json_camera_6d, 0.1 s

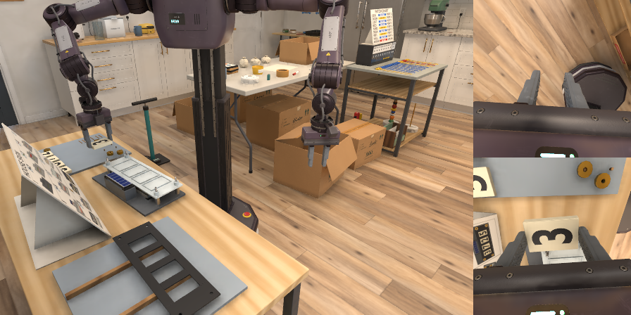R -527 -63 1235, 1 89 45, 66 -35 66, 74. L 267 16 1063, 1 89 45, -100 2 -2, 34. Base. Camera 618, -1 -89 -46
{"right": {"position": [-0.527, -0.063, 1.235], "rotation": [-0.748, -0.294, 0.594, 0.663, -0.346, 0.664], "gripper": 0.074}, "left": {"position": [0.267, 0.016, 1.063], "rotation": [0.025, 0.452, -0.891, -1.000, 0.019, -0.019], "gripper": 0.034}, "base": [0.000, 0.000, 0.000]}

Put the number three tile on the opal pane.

{"right": {"position": [-0.473, -0.045, 1.196], "rotation": [-0.748, -0.293, 0.595, 0.663, -0.347, 0.663], "gripper": 0.064}, "left": {"position": [0.267, 0.017, 1.063], "rotation": [0.025, 0.452, -0.891, -1.000, 0.019, -0.018], "gripper": 0.034}, "base": [0.000, 0.000, 0.000]}
